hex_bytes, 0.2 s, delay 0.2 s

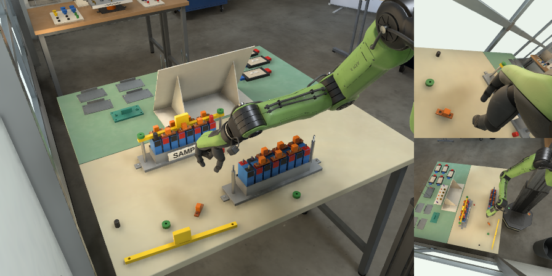R -22 708 807, -3 100 7, -87 -6 49, 17, tips 15 25 124, 15 69 126, 7 43 74, -10 40 66. Base. Camera 879, -3 60 80, 100 4 0

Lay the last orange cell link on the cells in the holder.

8618498007EF7E6787D26800800800800800800800800800800800800800800800
